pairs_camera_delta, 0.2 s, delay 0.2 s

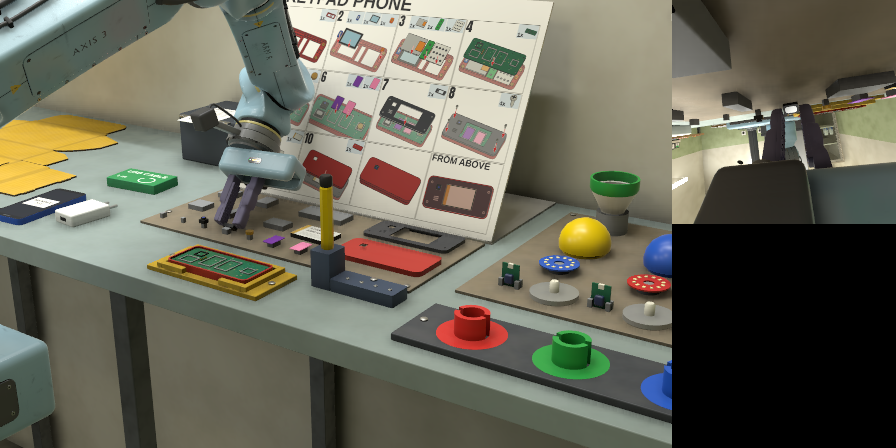R -136 -11 1233, -31 90 -32, 88 14 -45, 16. Base. Camera 421, -2 -94 -34

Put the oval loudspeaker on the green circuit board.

position x=+0 y=-8 z=-5 rotation rx=+0.5 ry=+0.0 rz=+0.0 grip=-1
